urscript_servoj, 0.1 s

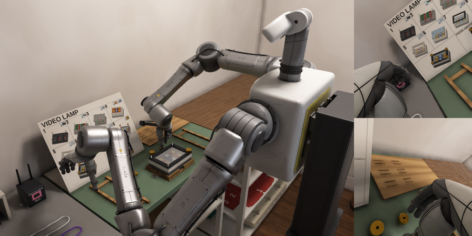R joints 94 19 -110 78 -105 83 -40, 612 -45 47, 1 -2 -100, 53 -85 2, 38, tips 14 24 135, 26 78 135, 7 78 135, -11 44 71. L joints 9 46 6 128 42 -93 25, 541 439 162, 0 -1 -100, -100 0 0, 104, tips 7 24 126, 25 -126 126, 7 -126 127, -11 -127 123. Torso joints 796. Base. Camera -246 914 830, 56 -70 -45, -78 -63 1
servoj([1.6401, 0.3394, -1.9140, 1.3584, -1.8301, 1.4419, -0.6994]) # right
rq_move(161) # right
set_thumb([0.014, 0.024, 0.135]) # right
set_index([0.026, 0.078, 0.135]) # right
set_middle([0.007, 0.078, 0.135]) # right
set_ring([-0.011, 0.044, 0.071]) # right
servoj([0.1554, 0.8090, 0.0993, 2.2259, 0.7271, -1.6196, 0.4371]) # left
rq_move(0) # left
set_thumb([0.007, 0.024, 0.126]) # left
set_index([0.025, -0.126, 0.126]) # left
set_middle([0.007, -0.126, 0.127]) # left
set_ring([-0.011, -0.127, 0.123]) # left
set_torso([0.796])
set_base([0.000, 0.000, 0.0000])

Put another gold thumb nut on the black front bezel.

servoj([1.6298, 0.3408, -1.9186, 1.3386, -1.8366, 1.4307, -0.7144]) # right
rq_move(180) # right
set_thumb([0.015, 0.030, 0.135]) # right
set_index([0.026, 0.075, 0.136]) # right
set_middle([0.007, 0.074, 0.136]) # right
set_thumb([0.007, 0.023, 0.126]) # left
set_ring([-0.011, -0.126, 0.123]) # left
